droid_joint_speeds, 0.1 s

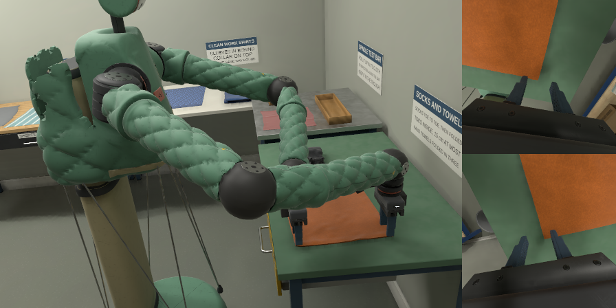R joints 74 52 -91 90 79 -76 -141, 826 -369 867, 0 0 -100, 0 100 0, 46. L joints 75 -8 -100 87 75 -81 98, 561 -371 867, 0 0 -100, 1 -100 0, 46. Torso joints 765. Base. Camera 446 -1346 1617, -5 90 -43, 99 0 -11

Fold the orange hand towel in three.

[-0.01, -0.02, 0.00, -0.04, 0.00, 0.01, -0.01, 0.59, 0.00, 0.00, 0.00, -0.02, 0.00, 0.01, -0.02, 0.58, 0.000, 0.000, 0.000, 0.00]
